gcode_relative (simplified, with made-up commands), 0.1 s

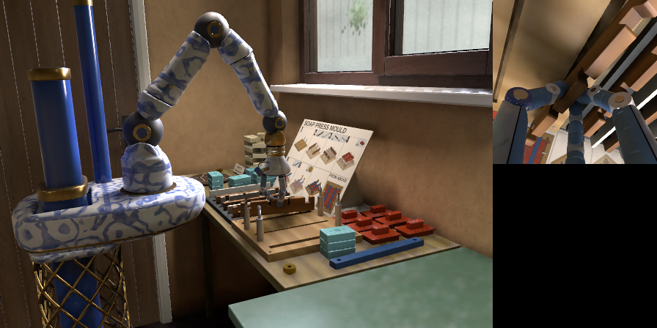R 449 -36 59, 0 1 -100, -2 100 1, 7, tips 0 -19 146, 4 6 142, -6 5 144. Base. Camera -78 -1224 468, 33 92 -21, 94 -35 -4

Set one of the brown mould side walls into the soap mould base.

G91 G1 X-0.2 Y0.3 Z-0.9 A0.0 B-0.3 C0.5 S21.8
M100 (middle) -1.0 0.3 1.3
